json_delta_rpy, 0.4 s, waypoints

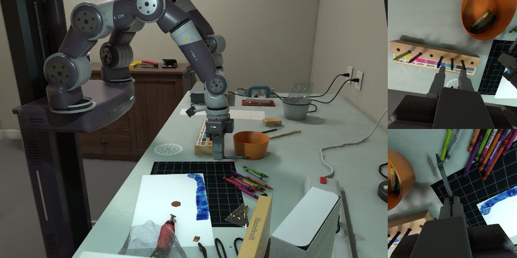R 494 -155 41, 5 0 -100, -17 -99 -1, 8. L 461 10 131, 0 0 -100, 0 -100 0, 32. Base. Camera 539 -1031 442, -13 93 -34, 99 13 -1

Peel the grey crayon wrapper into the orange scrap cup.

{"right": {"position": {"x": -25.1, "y": 6.9, "z": 11.5}, "rotation": {"roll": 5.9, "pitch": -1.0, "yaw": 14.4}, "grip": 0.06}, "left": {"position": {"x": 0.2, "y": 0.1, "z": -0.2}, "rotation": {"roll": -0.1, "pitch": -0.1, "yaw": 0.0}}, "base": {"forward": -0.1, "left": 0.1, "turn_left": 0.0}}
